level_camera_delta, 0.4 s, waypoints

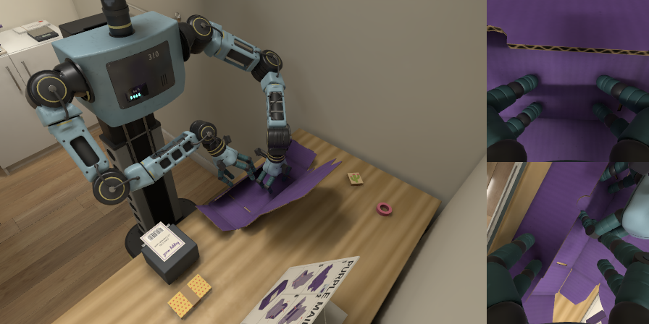R -9 784 719, 52 85 -7, 84 -53 -13, 75, tips 18 -45 131, 19 46 131, -19 46 131, -19 -42 131. L 109 858 751, 0 100 0, 68 0 73, 60, tips 19 37 120, 19 -39 120, -19 -38 120, -19 38 120. Base. Camera 865, 0 70 71, 100 0 0

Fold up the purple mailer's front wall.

R484502481514526513499t500500500i500499500m500499500r500504500 L499510501500501500499t500499500i500501501m500498501r500499501
